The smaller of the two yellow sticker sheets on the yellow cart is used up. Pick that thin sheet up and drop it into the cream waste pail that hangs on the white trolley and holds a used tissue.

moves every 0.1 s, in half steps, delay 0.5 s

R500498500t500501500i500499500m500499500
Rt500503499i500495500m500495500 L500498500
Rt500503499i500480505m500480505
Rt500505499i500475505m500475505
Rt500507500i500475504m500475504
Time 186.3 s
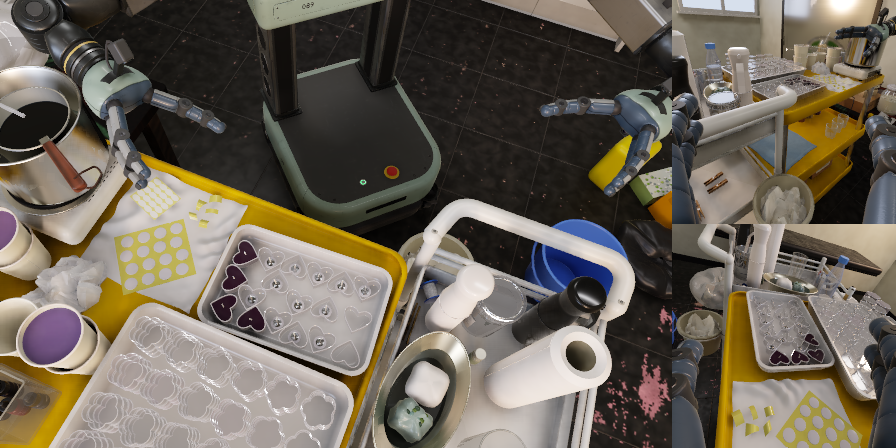C564 R452644346574529440449467421126t500425646i512574647m488574647e425624400 L596646352412507454454501589126t500575645i512426647m488426647e636638400

Ri500475502m500475502
Ri500475499m500475499
Ri500475498m500475498
Ri500476495m500476495
Ri500480495m500480495
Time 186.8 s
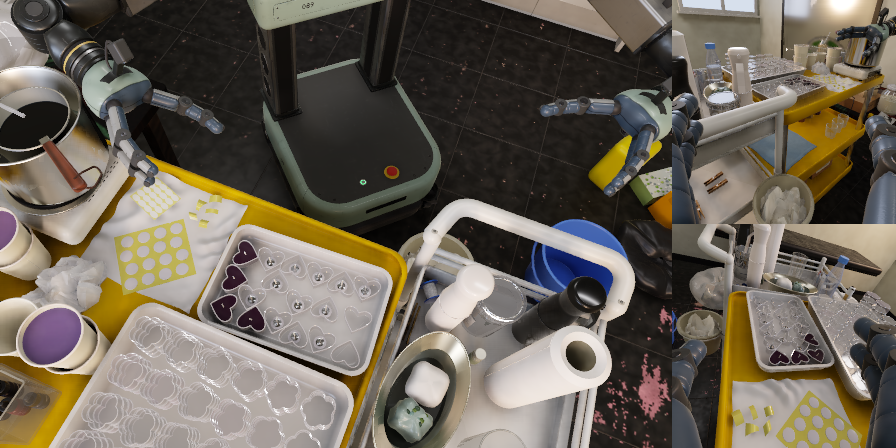C564 R452644346574529440449467421107t500430645i512554651m488554651e425624400 L596646352412507454454501589126t500575645i512426647m488426647e636638401

Rt500499500
hold
Rt500498501
Rt500499500i500499500m500499500
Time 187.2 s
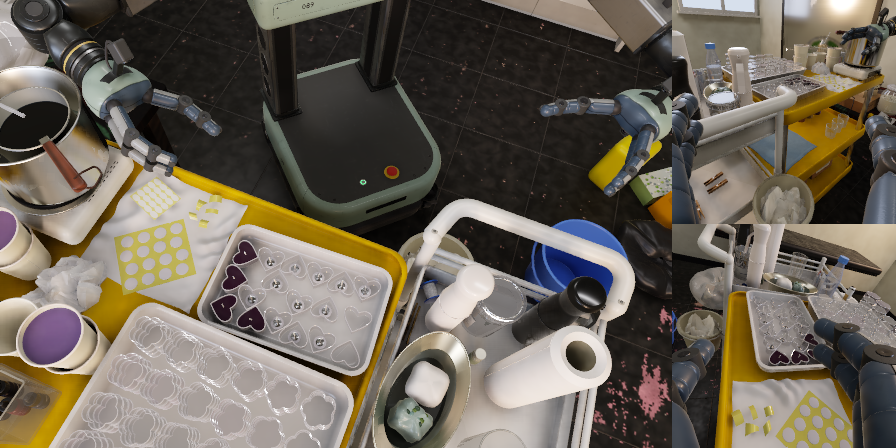C564 R452644346574529440449467421077t500435645i512528651m488528651e425624399 L596646352412507454454501589126t500575645i512426647m488426647e636638401

hold
hold
R502498500
hold
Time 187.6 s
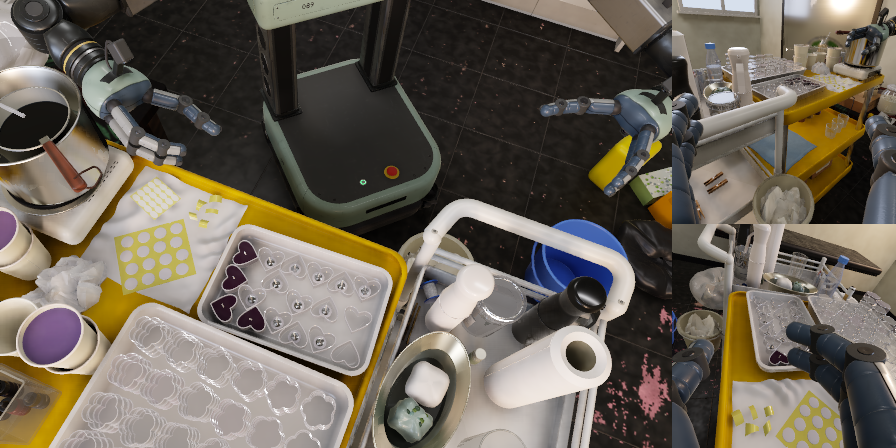C564 R452644346574529440449467421058t500434645i512509646m488509646e425624399 L596646352412507454454501589126t500575645i512426647m488426647e636638401

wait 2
R502496500 L502498500
R502488500e500490500 L502490500e500492500
R502476500e500478500 L502478500e500478500
R500460500e500462500 L500460500e500462500
R500446500e500448500 L500446500e500448500
R500436500e500440500 L500436500e500440500
R500440502e500444500 L500442500e500444500
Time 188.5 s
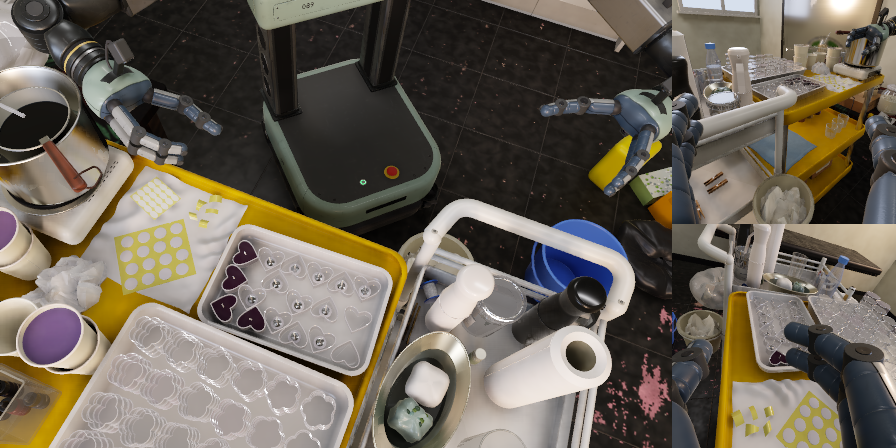C564 R452643346574529440449467421058t500433645i512508647m488508647e425624400 L596646352412507454454501589126t500575645i512426647m488426647e636637400

R502448502e500450500 L502448500e500450500
R502450500e500452500 L502452500e500452500
R502446500e500448500 L502446500e500448500
R500448500e500448500 L500448500e500450500
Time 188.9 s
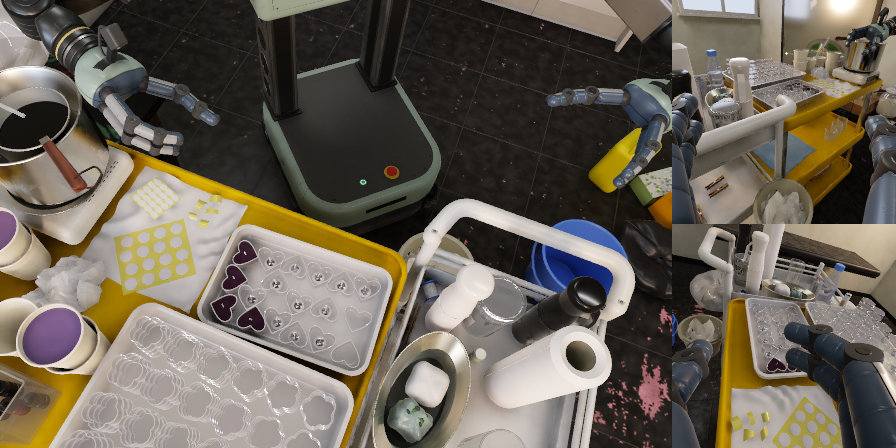C564 R452636345574529440449467421058t500433645i512508647m488508647e425618399 L596639352412507454454501589126t500575645i512426647m488426647e636632400

R500446500e500446500 L500444500e500446500
R500444500e500446500 L500446500e500446500
R500444500e500446500 L500446500e500446500
R502450500e500452500 L502452500e500452500
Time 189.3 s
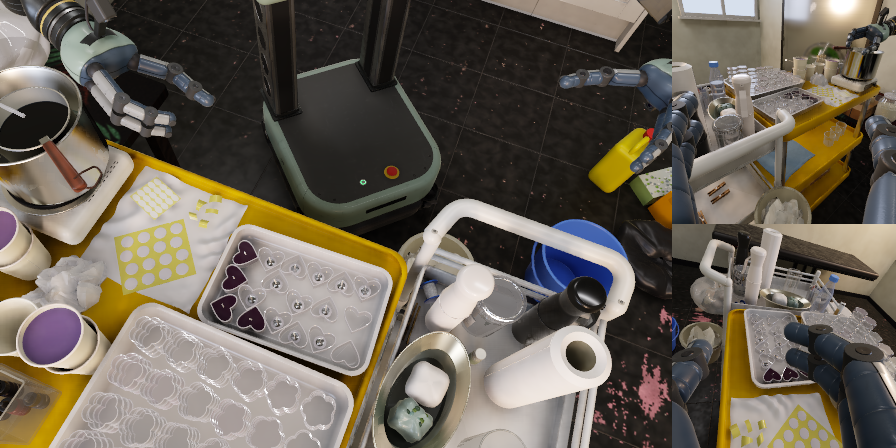C564 R452627346574529440449467421058t500433645i512508647m488508647e425609400 L596630352412507454454501589126t500575645i512426647m488426647e636622400

R502464500e500462500 L502464500e500462500
R502480500 L502480500
hold
hold
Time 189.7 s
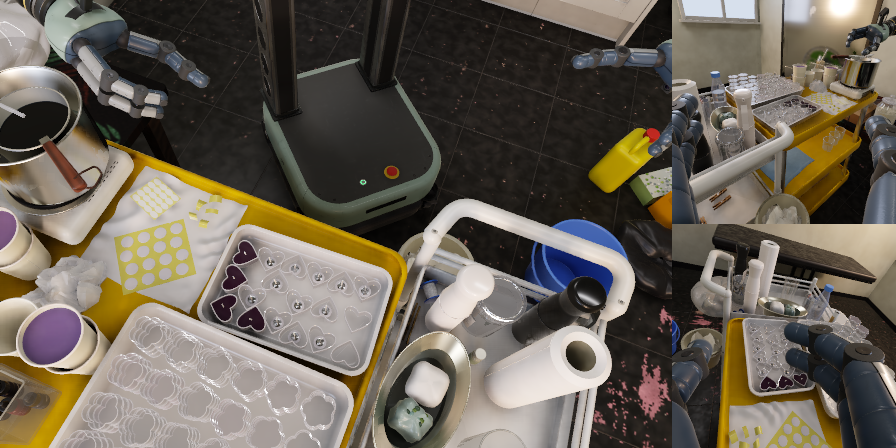C564 R452616346574529440449467421058t500433645i512508647m488508647e425597400 L596619352412507454454501589126t500575645i512426647m488426647e636611400

R500496500
hold
hold
R500502496506506502500
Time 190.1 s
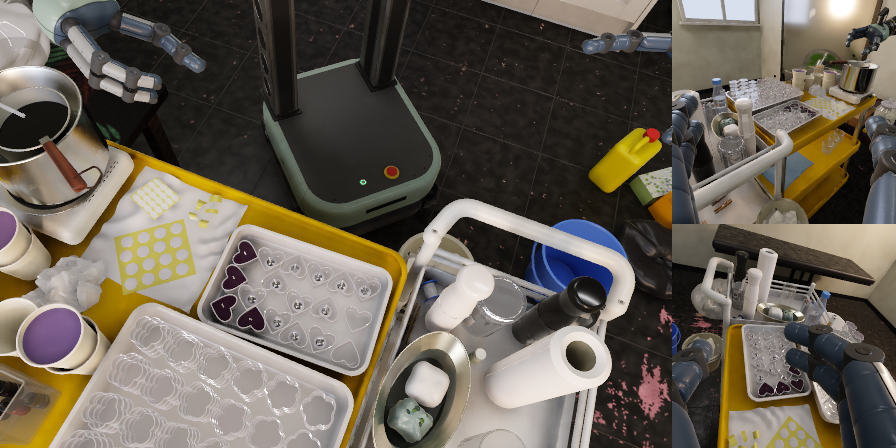C564 R452612346575529440449467421058t500433645i512508647m488508647e425592400 L596615352412507454454501589126t500575645i512426647m488426647e637606400

R500510492512512506500
R498518486520520507500
R496524484524526509500
R496528480528532509500
R496530480530534511500
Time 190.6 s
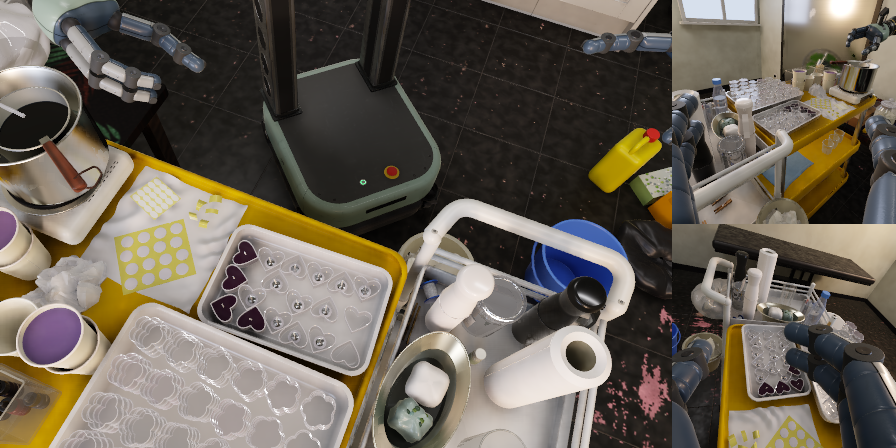C564 R452612345574530440448468421058t500433645i512508647m488508647e425592400 L596615352412507454454501589126t500575645i512426647m488426647e637606400

R495530478530534509500
R495530478528534509500
R495530478526536509500
R495532478526536509500
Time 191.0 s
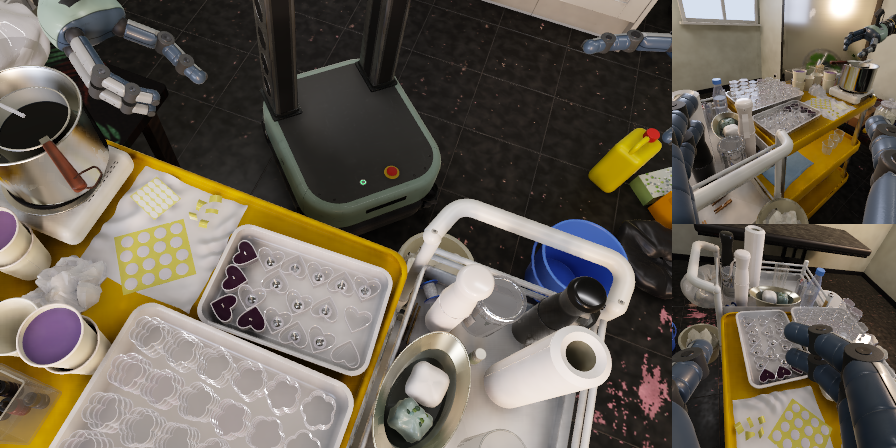C564 R451617343563541435439476425058t500433645i512508647m488508647e430590400 L596615352412507454454501589126t500575645i512426647m488426647e637606400

R497532478526538507500
R497532478524538505500
R497532480522538505500
R498534482522540505500
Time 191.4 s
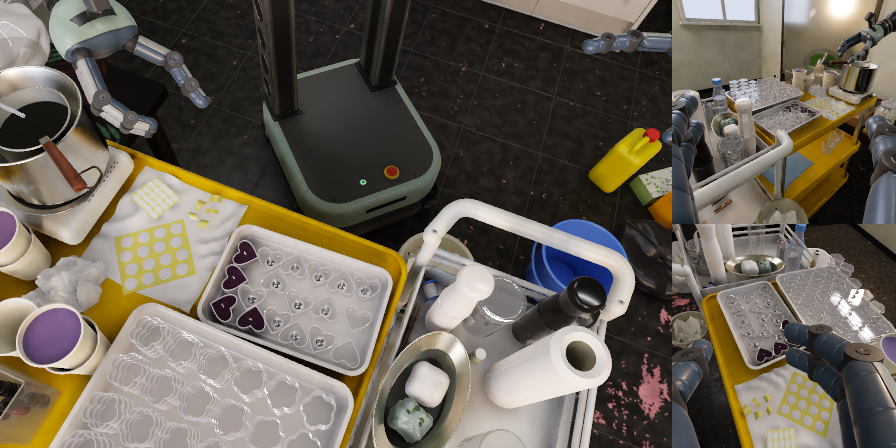C564 R450623339547556432425484435058t500433645i512508647m488508647e437587399 L596615352412507454454501589126t500575645i512426647m488426647e637606400

R498536484522540505500
R498536488520540505500
R496538490518542506500
R496538494516542504500
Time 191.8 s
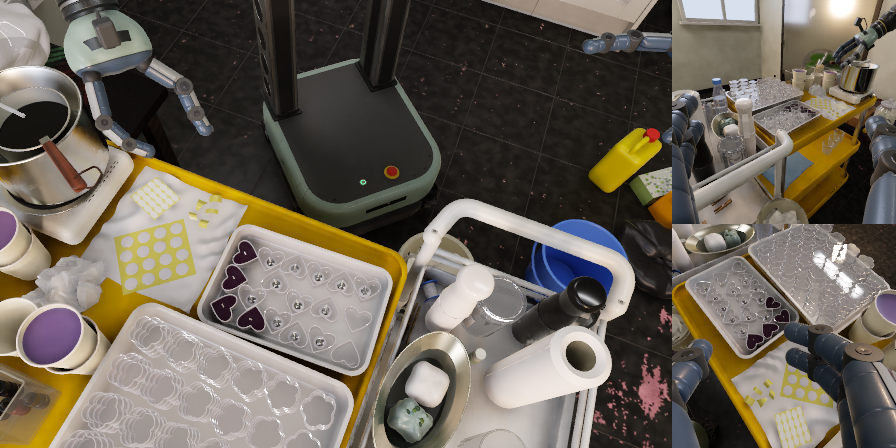C564 R449629335530568433413490452058t500433645i512508647m488508647e445587396 L596615352412507454454501589126t500575645i512426647m488426647e636606400

R496540498516542504500
R494538500514542504500
R492540506514544506500
R492540510514544506500
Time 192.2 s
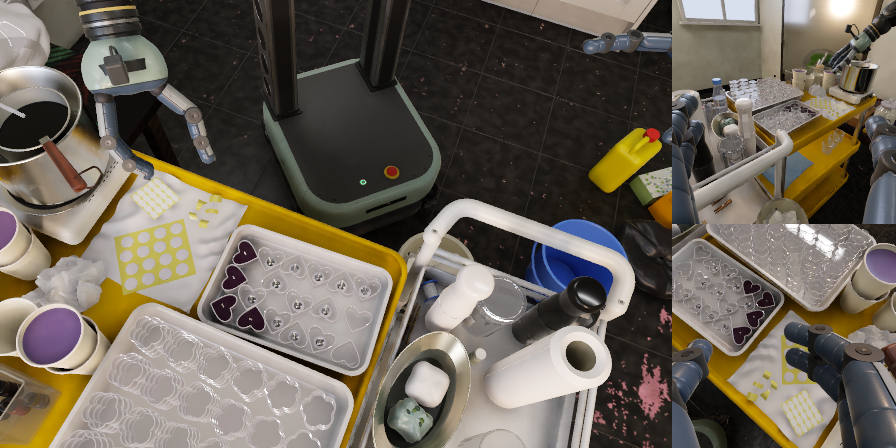C564 R448635333514576436405492470058t500433645i512508647m488508647e451587394 L596615352412507454454501589126t500575645i512426647m488426647e636606400

R490540516512544506500
R489540520510544506500
R485542526510544506500
R483542532510544504500
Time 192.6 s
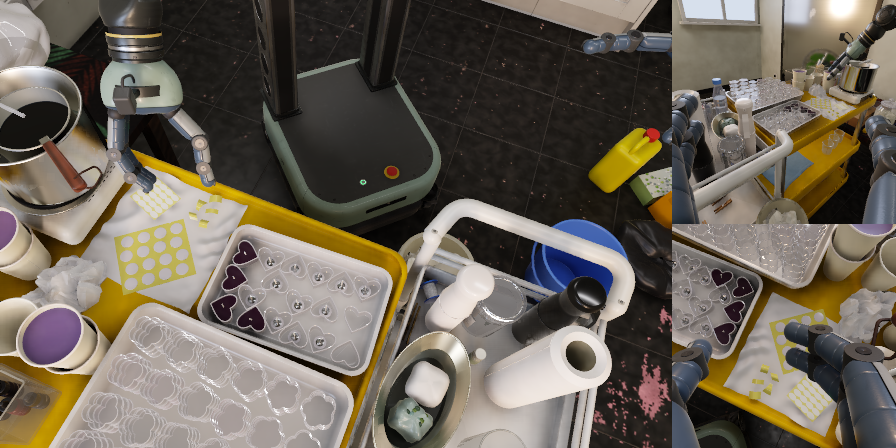C564 R446643332497582442400492494058t500433645i512508647m488508647e458590390 L596615352412507454454501589126t500575645i512426647m488426647e637606400

R481542540510544504500
R479542545510544504500
R475542551510544504500
R471540555510544504500
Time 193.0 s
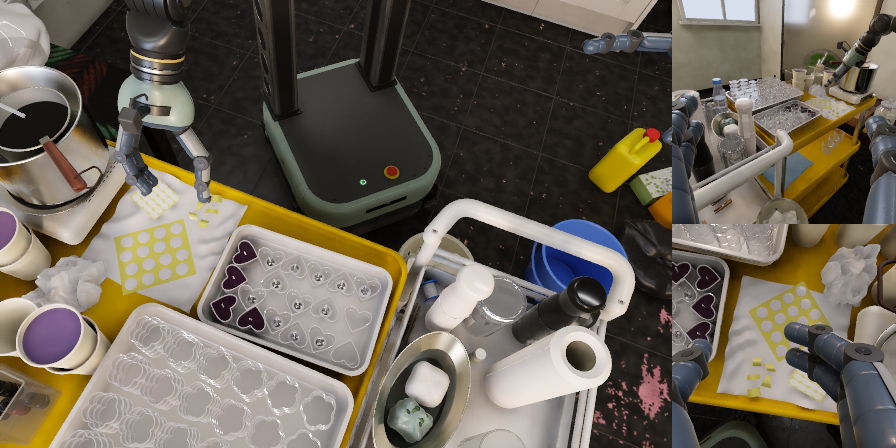C564 R443651336478585453403488523058t500433645i512508647m488508647e465595388 L596615352412507454454501589126t500575645i512426647m488426647e637606400

R471536555508540502500
R473530551506534502500
R477524541506526500500
R481516530504518500500
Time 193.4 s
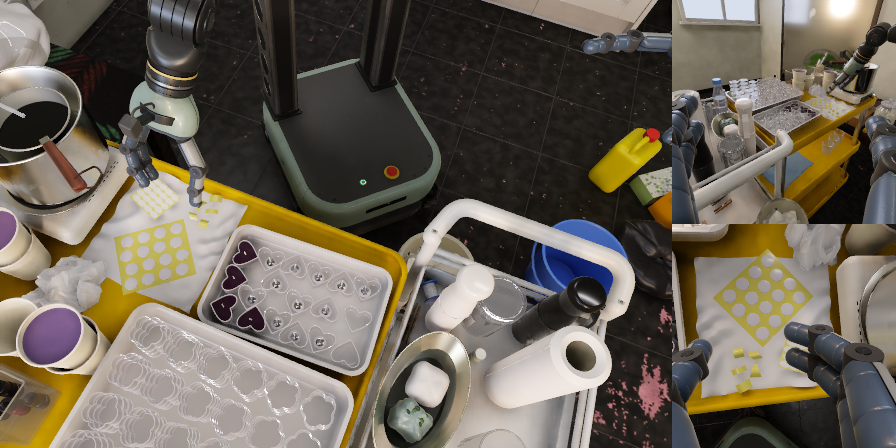C564 R439659344465587465413484546058t500433645i512508647m488508647e468601388 L596615352412507454454501589126t500575645i512426647m488426647e637606400

R488508518
hold
hold
hold
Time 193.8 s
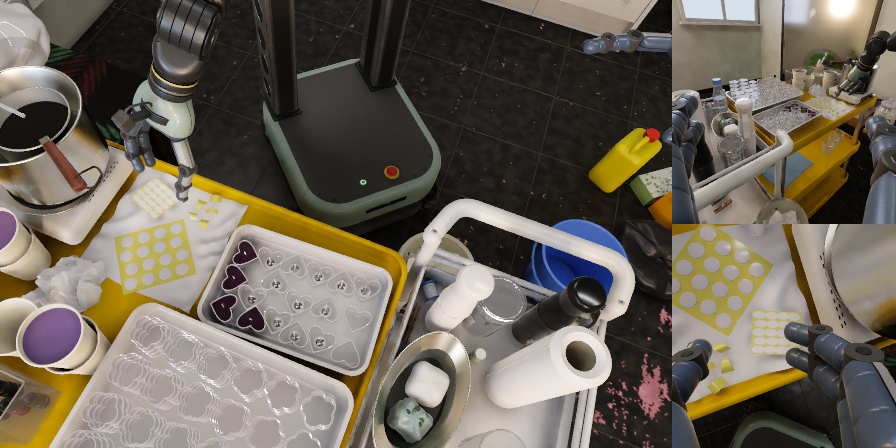C564 R434665353459588477425481563058t500433645i512508647m488508647e468605390 L596615352412507454454501589126t500575645i512426647m488426647e637606400

R492512492494500502500
R484528484486498506500
R476548481476494509500
R476560481470492509500
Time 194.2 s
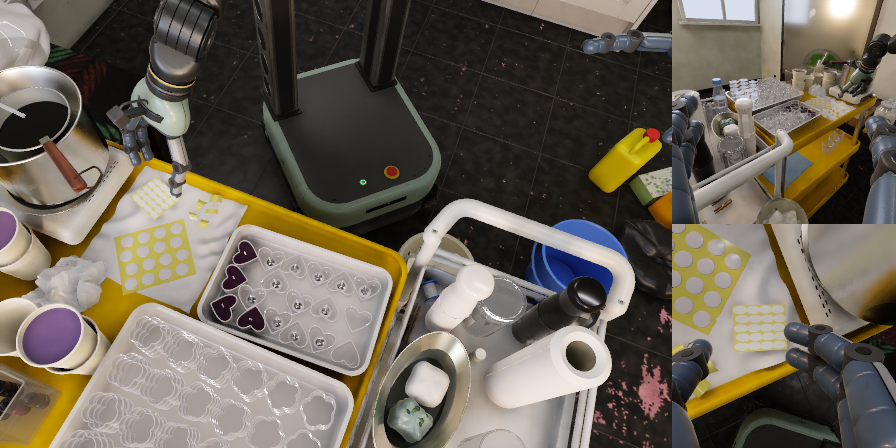C564 R433666355458588480428480566058t500433645i512508647m488508647e467606390 L596615352412507454454501589126t500575645i512426647m488426647e637606400

R484558488470492507500
R492550496476492505500
R498536500
R500526502
R500518500
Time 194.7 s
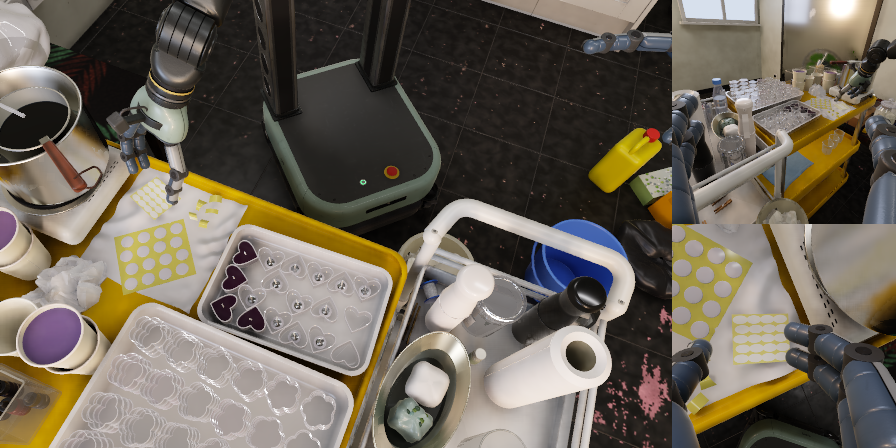C564 R430672353455585471427484566058t500433645i512508647m488508647e465613393 L596615352412507454454501589126t500575645i512426647m488426647e637606400

R500512500 L500498500
hold
R502508500500500500500t500499500m500500501
Rt500495500m500500502
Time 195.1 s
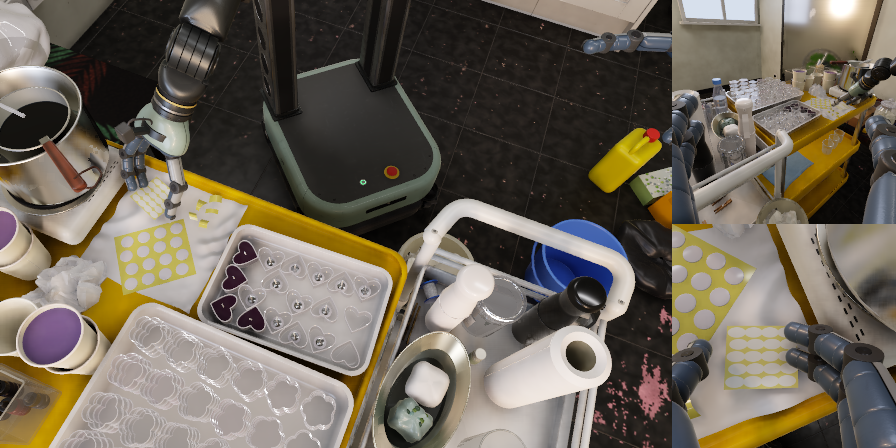C564 R428680351454579459425490565058t500433645i512508647m488508647e465621397 L596615352412507454454501589126t500575645i512426647m488426647e637606400

R502508500t500494500
Rt500495500m500500503
Rt500501500
Rt500504500
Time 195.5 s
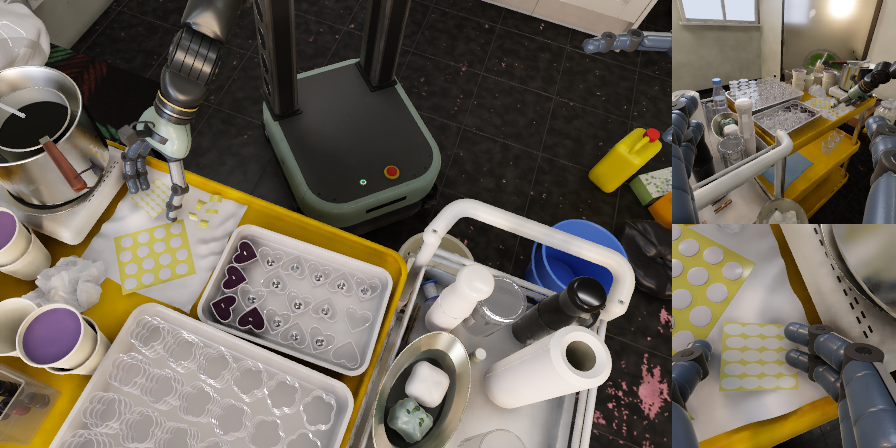C564 R428681351454579459425490565058t500433645i512508647m488508646e465622397 L596615352412507454454501589126t500575645i512426647m488426647e636606400

Rt500505500m500501501
Rm500502500
Rt500502500m500503499
Rm500503499
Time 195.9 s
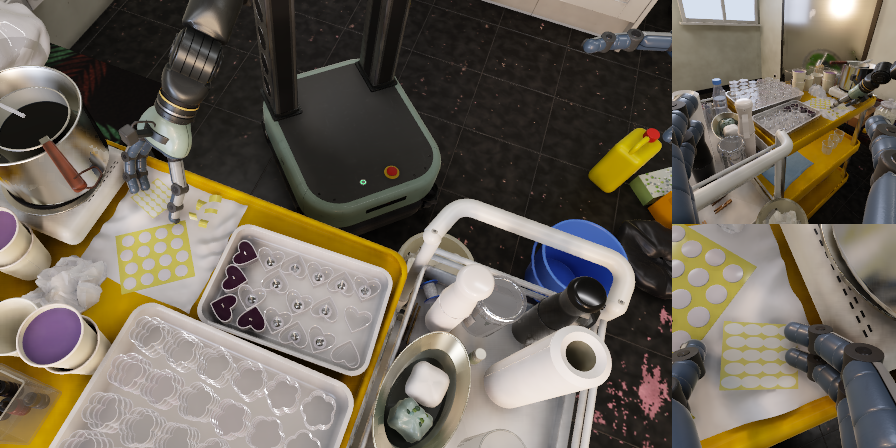C564 R428681351454578458425490565064t500427645i512508647m488508647e465622397 L596615352412507454454501589126t500575645i512426647m488426647e636606400

hold
hold
R500504502t500497500m500501502
Rt500493499m500499503
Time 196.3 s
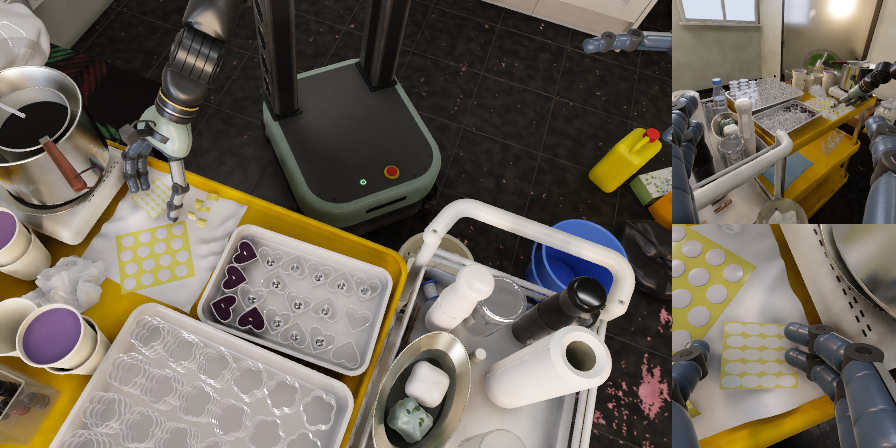C564 R428681351454578459425490565059t500432645i512508647m488508647e465622397 L596615352412507454454501589126t500575645i512426647m488426647e636606400

Rm500495502
Rt500501500m500495502
Rt500505501m500496502
Rm500498501
Rt500505501m500500499
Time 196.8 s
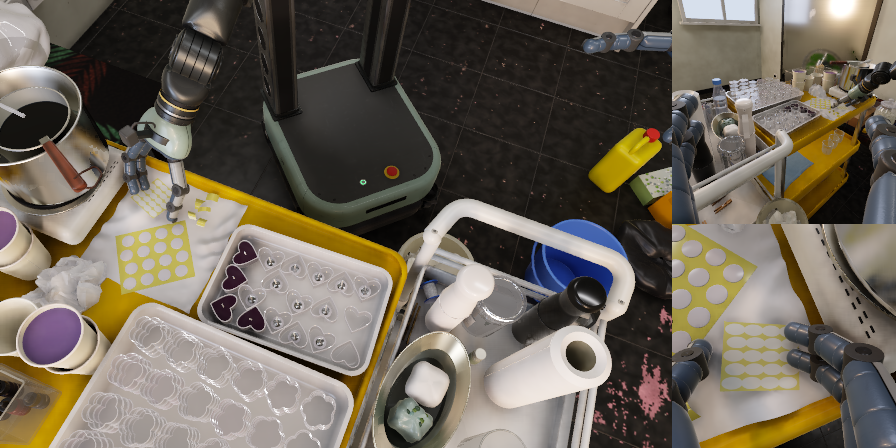C564 R428681351454578458425490565060t500431645i512508647m488509645e465622397 L596615352412507454454501589126t500575645i512426647m488426647e636606400

Rt500520502m500502498
Rt500536503m500506498
Rt500537500m500506498
Rt500538495
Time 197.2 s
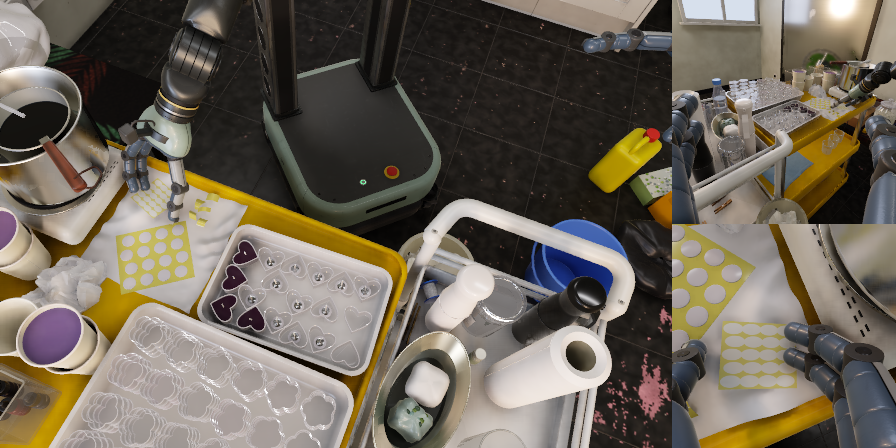C564 R428681352454578459425490565060t500430645i512508647m488506648e465622397 L596615352412507454454501589126t500575645i512426647m488426647e636606400

Rt500537489m500499500
Rt500533485m500497502
Rt500522493m500490501
Rt500510500m500490501
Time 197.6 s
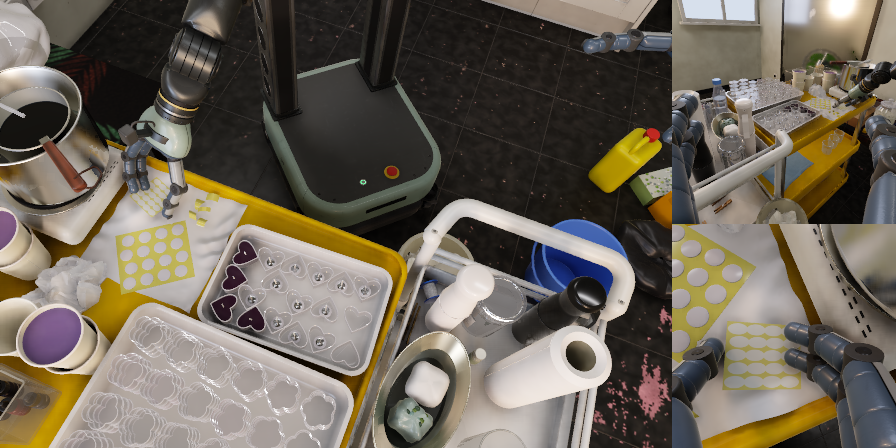C564 R428681351454578458425490565045t500447648i512508647m488508646e465622397 L596615352412507454454501589126t500575645i512426647m488426647e636606400

Rt500502504m500490500
Rt500499503i500498499m500491500
Rt500499502m500492499
Ri500498499m500494498
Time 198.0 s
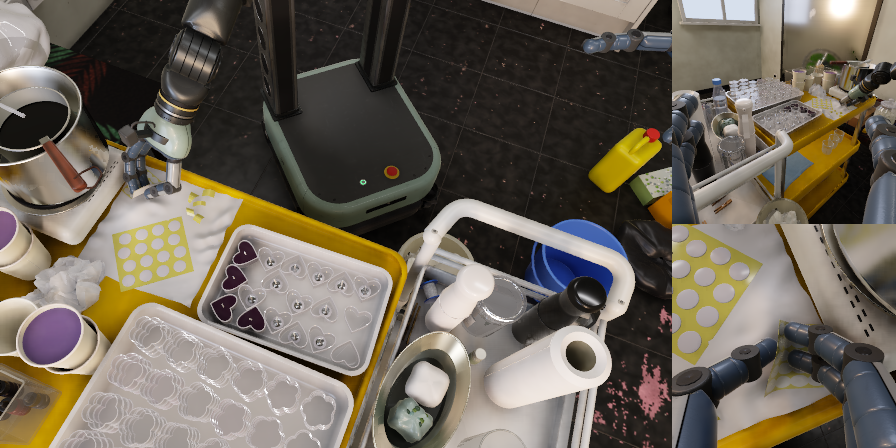C564 R428681352454579459425490565000t500497637i512508647m488509645e465622397 L596615352412507454454501589126t500575645i512426647m488426647e636606400

Rm500496496
Rm500502497
Rm500506498
Ri500496499m500505498
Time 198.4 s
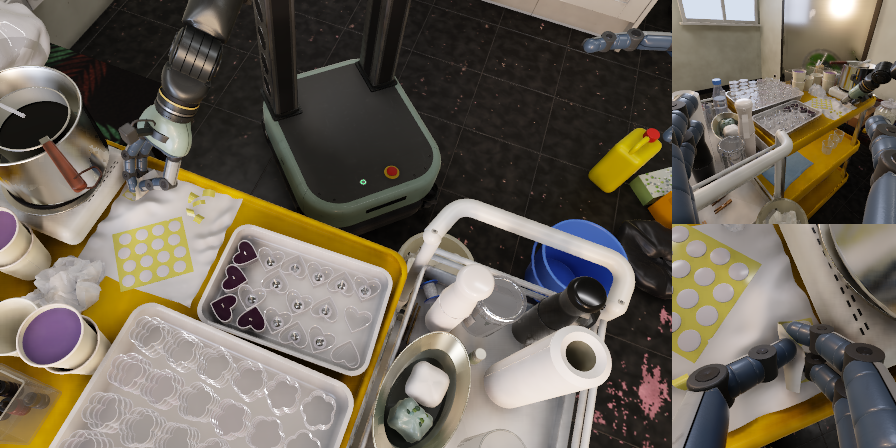C564 R428681352454579459425490565000t500500639i512510647m488507648e465622397 L596615352412507454454501589126t500575645i512426647m488426647e636606400

R500504498i500495498
Ri500497499m500502501
Ri500498499m500499503
Rm500492501
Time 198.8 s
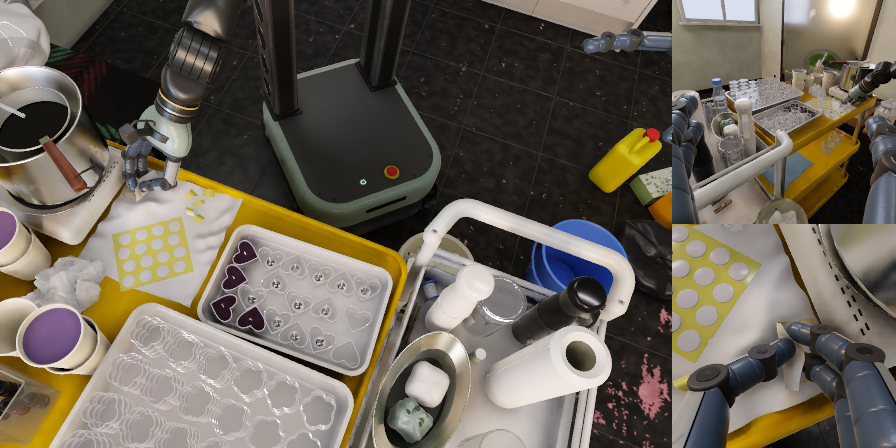C564 R428681352454579459425490565000t500500640i512510647m488508646e465622397 L596615352412507454454501589126t500575645i512426647m488426647e636606400

Rm500490500
R500502498m500490500
R500496494m500490500
R500486490m500492500
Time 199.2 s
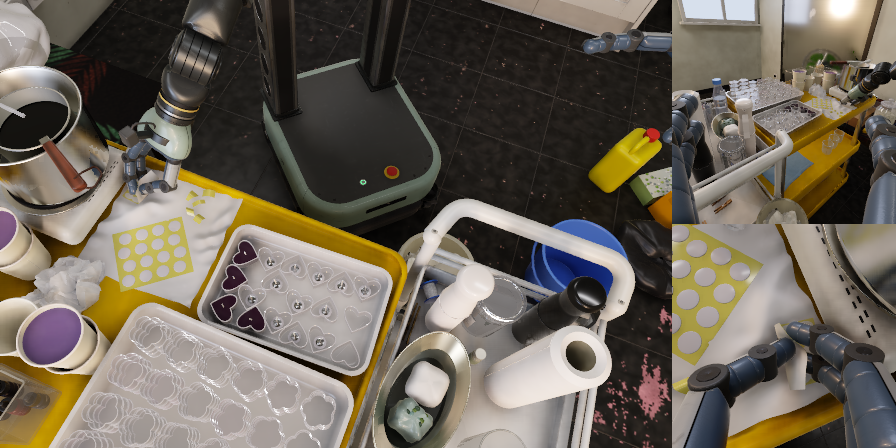C564 R428682351454579459425490565000t500500640i512510647m488510644e465622397 L596615352412507454454501589126t500575645i512426647m488426647e636606400

R502468486504502498500m500495499
R506450484506504498500m500500498
R514440486510504498500m500502498
R520438488512504498500m500503499
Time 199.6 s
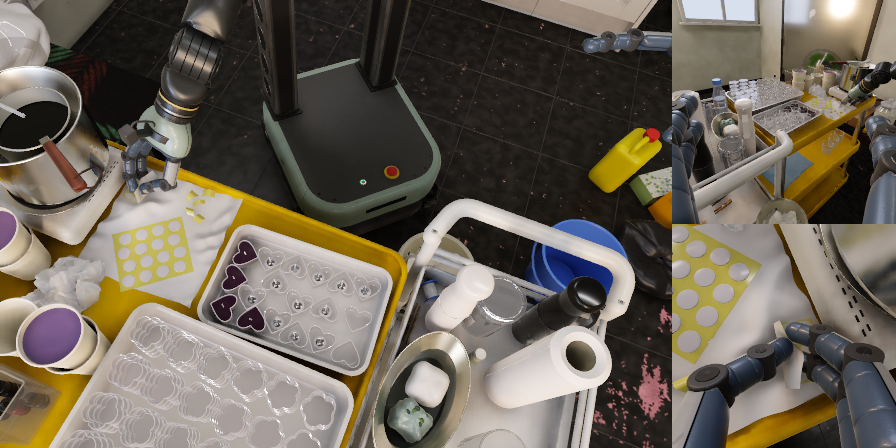C564 R428681352454579459425490565000t500498642i512509647m488506647e465622397 L596615352412507454454501589126t500575645i512426647m488426647e636606400

R524446491512504498500m500502499
R522458495510504498500
R514474498506504500500
hold
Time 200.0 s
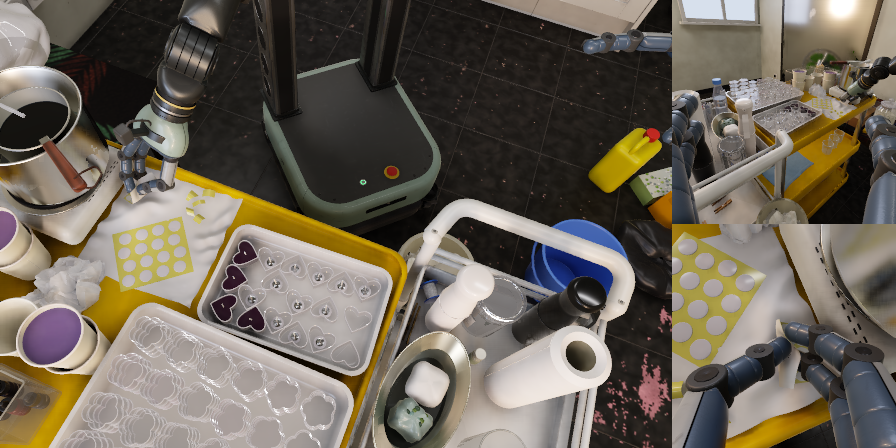C564 R429675349454580461425489566000t500498642i512509647m488505648e465616394 L596615352412507454454501589126t500575645i512426647m488426647e636606400

R502494500
hold
hold
hold
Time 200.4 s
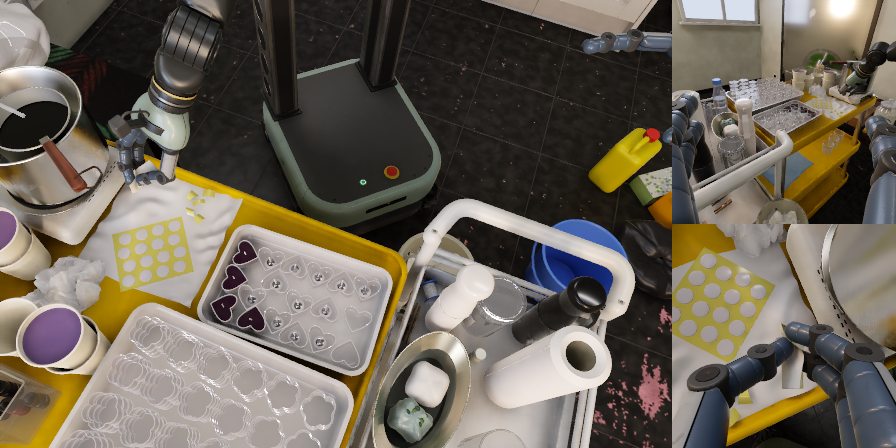C564 R432668348455583467427486567000t500499641i512509647m488508647e467609391 L596615352412507454454501589126t500575645i512426647m488426647e636606400

hold
R524490493502500502500
R550482485504498504500
R583472478506498508500
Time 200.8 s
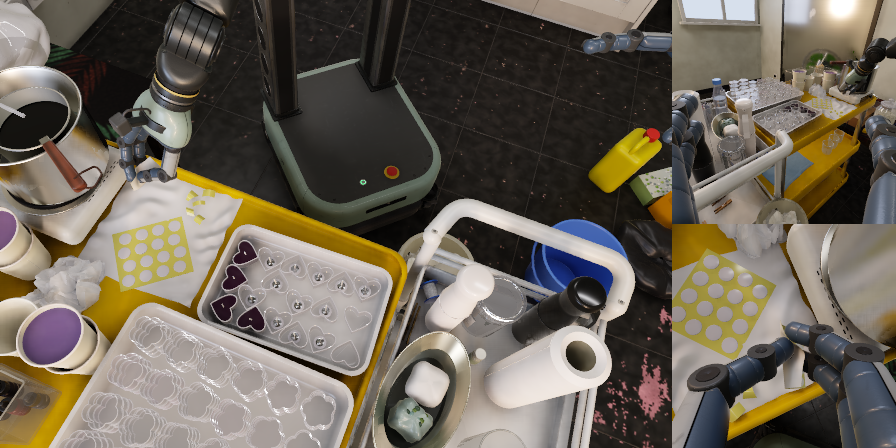C564 R433666348454583469427485567000t500499641i512509647m488509647e468608390 L596615352412507454454501589126t500575645i512426647m488426647e636606400

R607468475506496510500
R626468479506496510500
R632472487508496508500
R634478497508496508500
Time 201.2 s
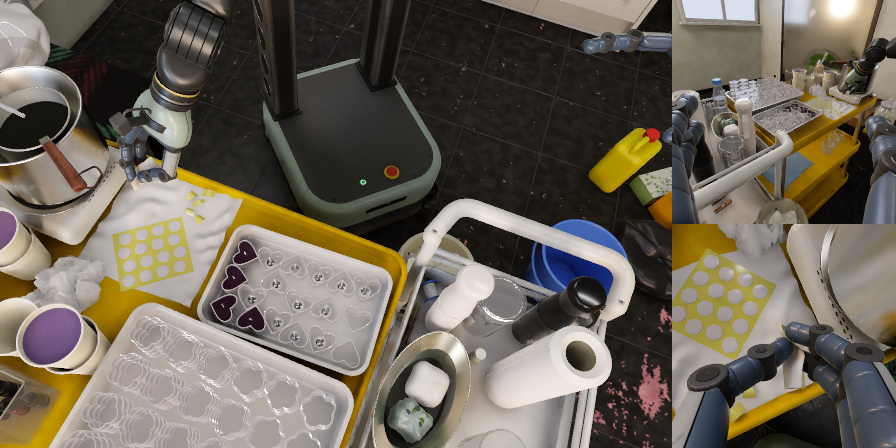C564 R435665347454583469428485567000t500499641i512509647m488509647e471607389 L596615352412507454454501589126t500575645i512426647m488426647e636606400

R634484505506494506500
R634490513504494506500
R635496519504492504500
R633504523504490502500
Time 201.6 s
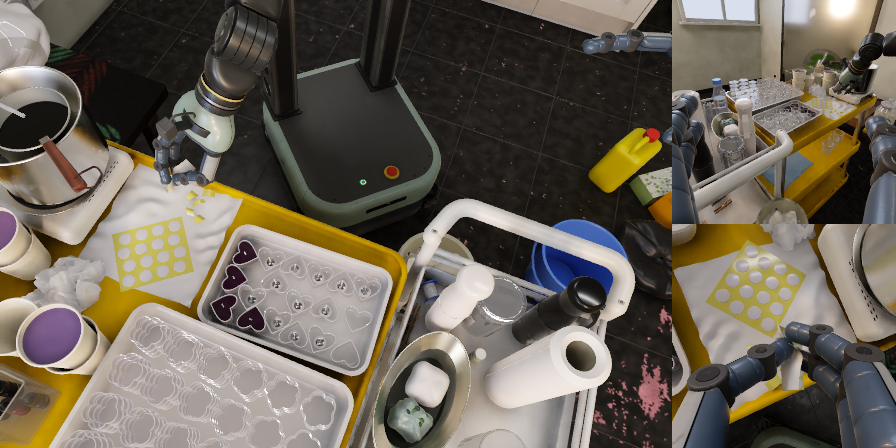C564 R450661344450582471427479565000t500499641i512509647m488509647e484605386 L596615352412507454454501589126t500575645i512426647m488426647e636606400

R631512527502488500500
R627526529500486498500
R623540529498484498500
R617558527498482496500
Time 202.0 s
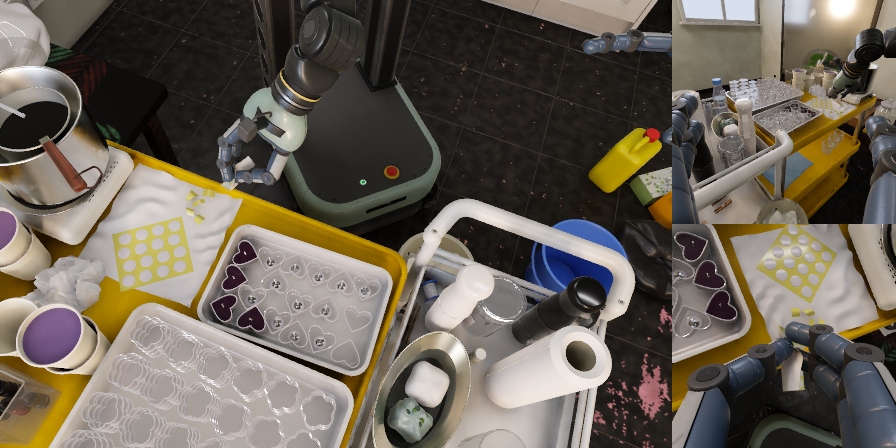C564 R477658344447580472426473562000t500499641i512509647m488509647e507603386 L596615352412507454454501589126t500575645i512426647m488426647e636606400

R609572521496480492500
R600584513494478490500
R592594506494476488500
R584600498494476486500
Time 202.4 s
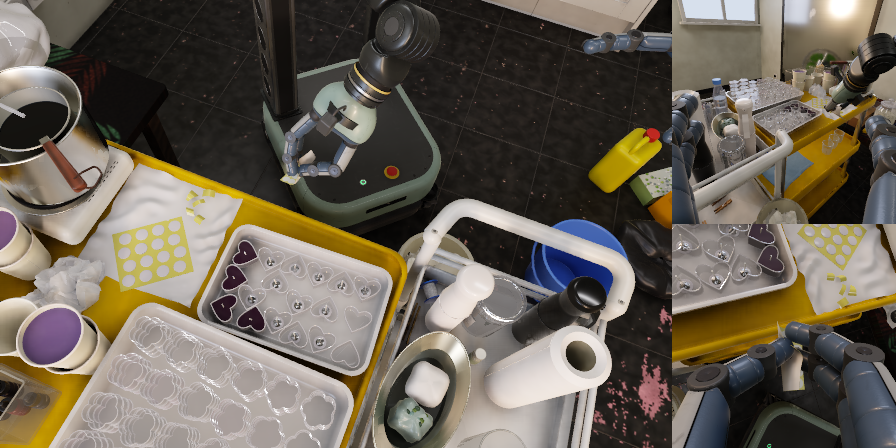C564 R499660349449580469422472556000t500499641i512509647m488509647e524606391 L596615352412507454454501589126t500575645i512426647m488426647e636606400

R578606494496476484500
R576608488496476484500
R574608482498476484500
R573606476498476484500
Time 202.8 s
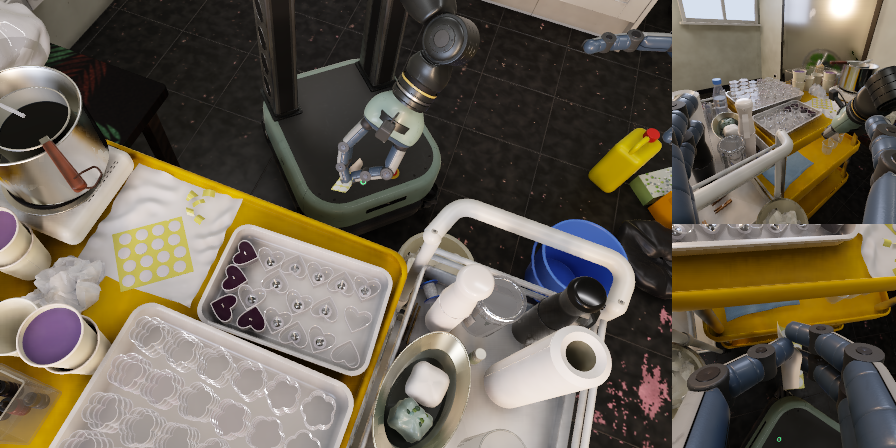C564 R518673352455580461415476547000t500499641i512509647m488509647e535617396 L596615352412507454454501589126t500575645i512426647m488426647e636606400

R573604470500476484500
R577600464500476484500
R577596460502478486500
R571582460502480488500
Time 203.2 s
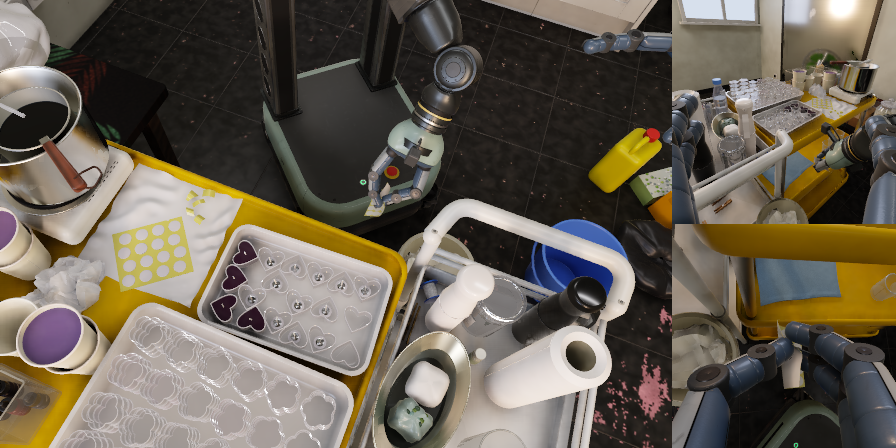C564 R531690350467582453408483536000t500499641i512509647m488509647e539628397 L596615352412507454454501589126t500575645i512426647m488426647e636606400

R559570465502484488500
R545550471502488490500
R531536479502490492500
R518520490
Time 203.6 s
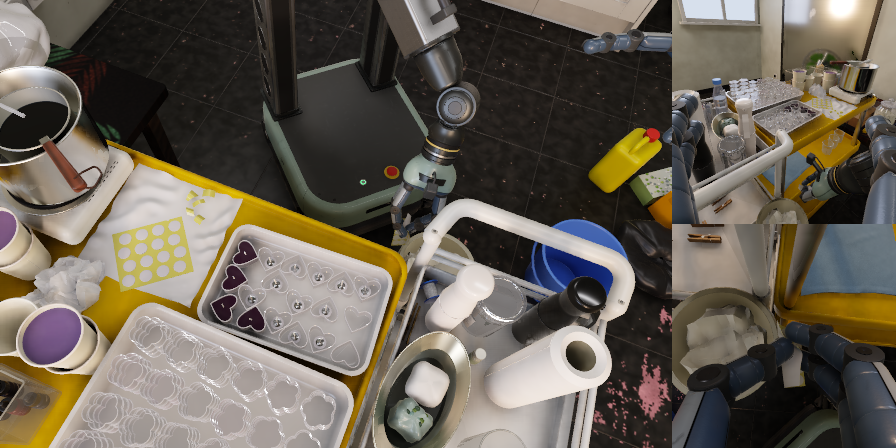C564 R546710344482584449403493521000t500499641i512509647m488509647e546647392 L596615352412507454454501589126t500575645i512426647m488426647e636606400

hold
hold
hold
Rt500484505i500506500m500505500
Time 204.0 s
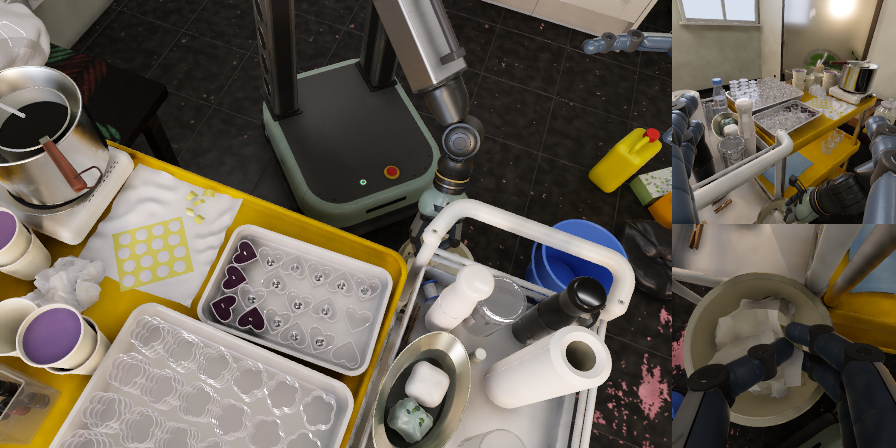C564 R556722338492585448401499512000t500499641i512509647m488509647e550656386 L596615352412507454454501589126t500575645i512426647m488426647e636606400

Rt500468504i500520499m500520499
Rt500460503i500529499m500529499
Rt500476501i500521500m500521500
Rt500492500i500511500m500511500
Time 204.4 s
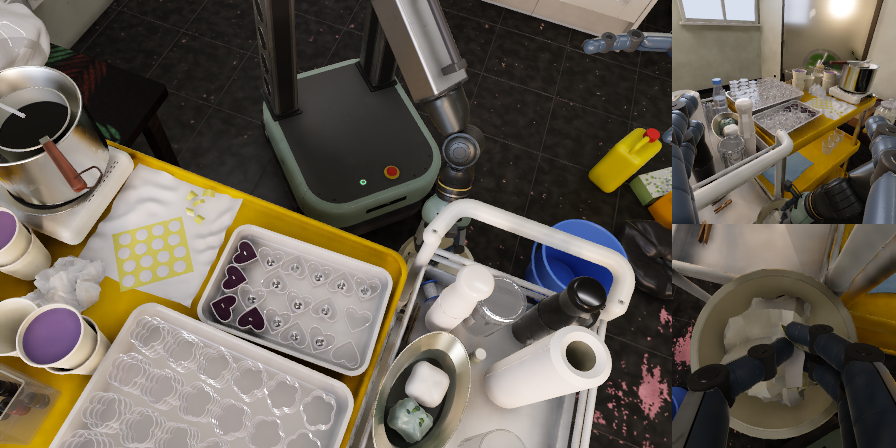C564 R558724337495586449401500510000t500499641i512509647m488509647e550657385 L596615352412507454454501589126t500575645i512426647m488426647e636606400

Ri500502500
R500496500
R502486504
R504470510498500502500
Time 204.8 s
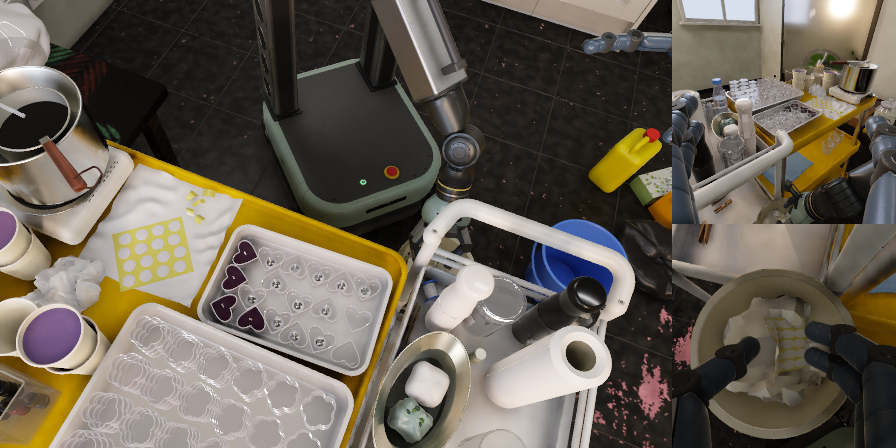C564 R558724337495586449401500510045t500467646i512529646m488529647e550657385 L596615352412507454454501589126t500575645i512426647m488426647e636606400

R509446522496500502500
R511426532496500502500
R513412538494500502500
R511410540494500502500
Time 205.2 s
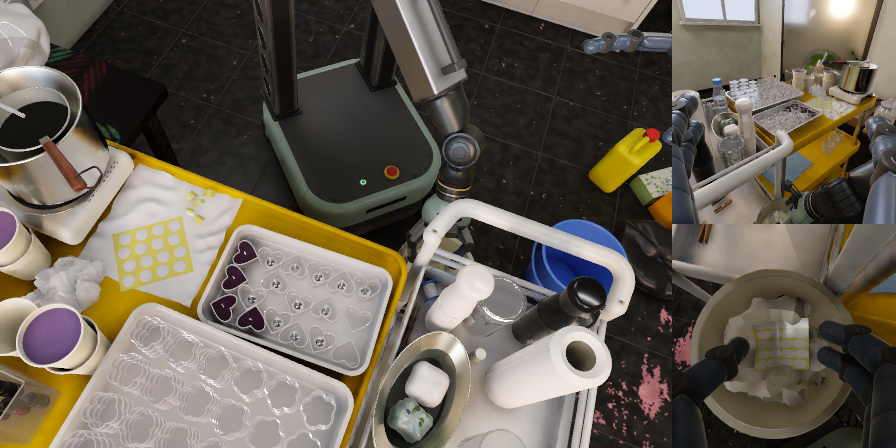C564 R558724337495586449401500510054t500464646i512534646m488535647e550657385 L596615352412507454454501589126t500575645i512426647m488426647e636606400

R507418538494500502500
R505430532
R503446526496500502500
R502462518
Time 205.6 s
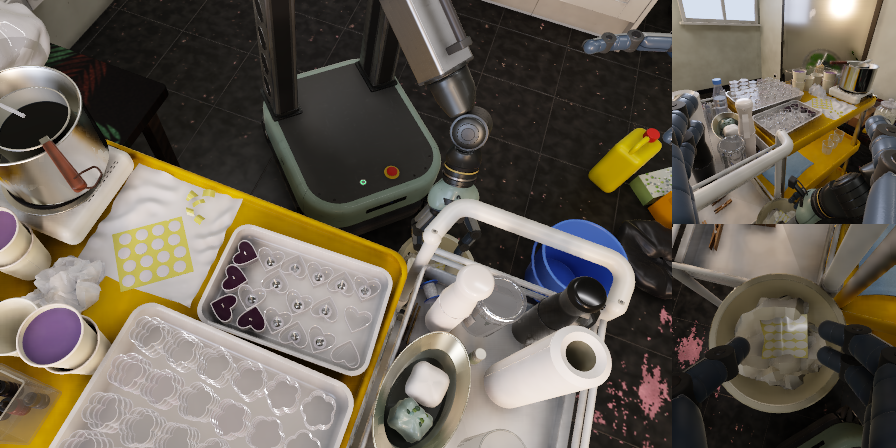C564 R560713342494584447401499510054t500464646i512534646m488535647e551647391 L596615352412507454454501589126t500575645i512426647m488426647e636606400

R500478510
R500490504
hold
hold
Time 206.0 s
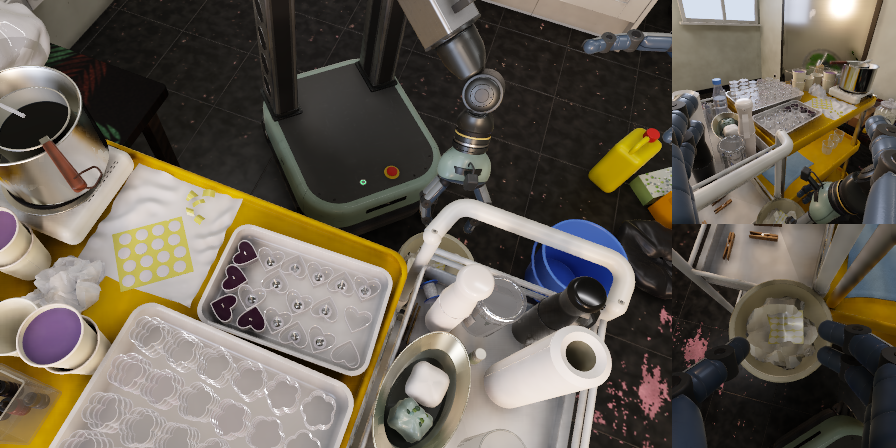C564 R561700348493583444401498510054t500464646i512534646m488535647e551637398 L596615352412507454454501589126t500575645i512426647m488426647e636606400

hold
hold
hold
hold
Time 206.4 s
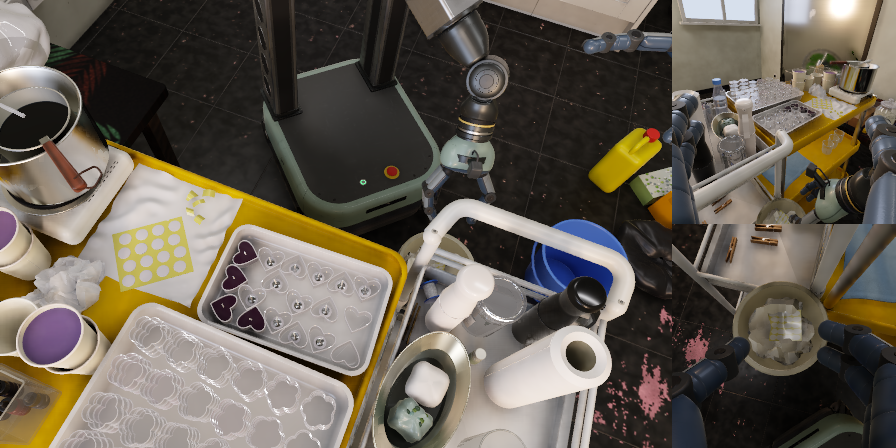C564 R561697349492582444401498510054t500464646i512534646m488535647e551635400 L596615352412507454454501589126t500575645i512426647m488426647e636606400

hold
hold
hold
hold
